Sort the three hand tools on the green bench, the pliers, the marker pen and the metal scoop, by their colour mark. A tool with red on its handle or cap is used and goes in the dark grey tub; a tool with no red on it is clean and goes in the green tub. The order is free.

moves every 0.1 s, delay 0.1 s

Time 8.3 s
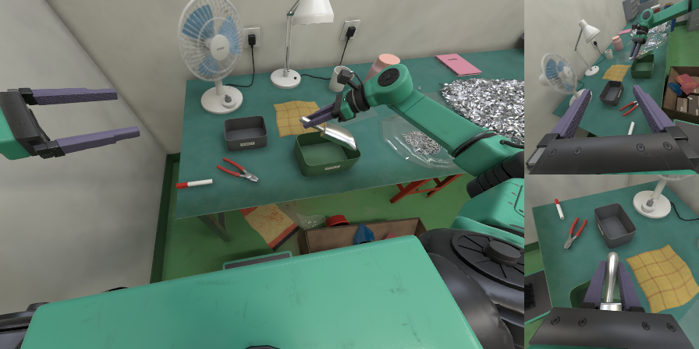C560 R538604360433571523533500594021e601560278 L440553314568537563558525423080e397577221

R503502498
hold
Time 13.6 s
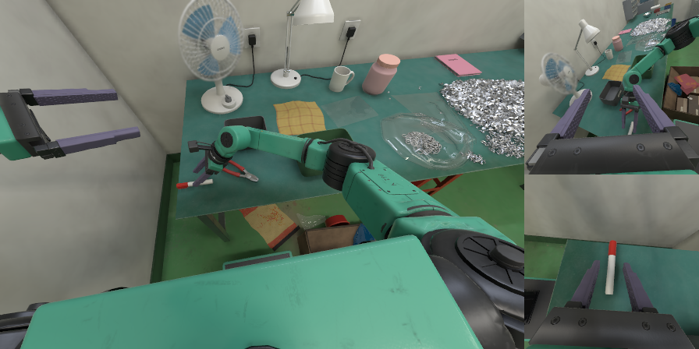C560 R442635324433573489484500599043e547578300 L440554314568537563558525423080e397578221

R492517498
R494514498
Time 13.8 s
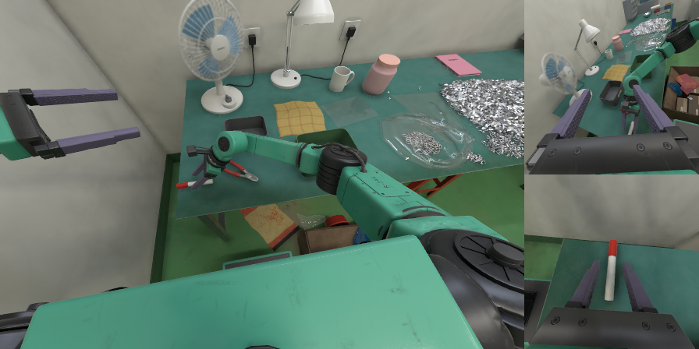C560 R440639323433573489484500599043e544580299 L440554314568537563558525423080e397577221

R496511498
R496507499
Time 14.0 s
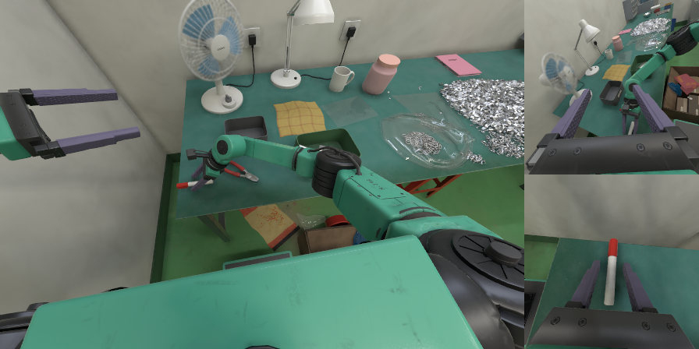C560 R439642323433573489484500599043e542581298 L440554314568537563558525423080e397577221

R498503499
hold
